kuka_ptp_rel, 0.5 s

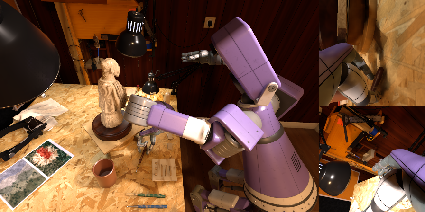R joints 132 44 -60 144 -130 91 -3, 459 -23 1212, 57 82 -9, 76 -57 -32, 96, tips 15 -12 123, 21 106 124, 4 106 125, -13 107 122. L joints -36 142 37 130 63 -103 109, 386 319 832, -36 59 -72, -85 -53 -1, 13, tips 14 -27 124, 15 -67 125, 6 -43 74, -10 -40 66. Torso joints 341. Camera -9 615 1550, 54 -54 -65, -68 -73 4

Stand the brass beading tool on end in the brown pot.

R: PTP_REL {A1 -0.26, A2 0.14, A3 -0.14, A4 0.18, A5 -0.24, A6 -0.10, A7 0.09}
L: PTP_REL {A1 -0.20, A2 0.27, A3 -0.19, A4 -0.16, A5 -0.01, A6 0.22, A7 0.21}
L: GRIP(5.8)
L: SET_thumb({thumb_x 0.2, thumb_y -5.2, thumb_z -0.1})
L: SET_index({index_x 0.1, index_y 5.6, index_z 0.1})
SET_torso({t1 1.6})
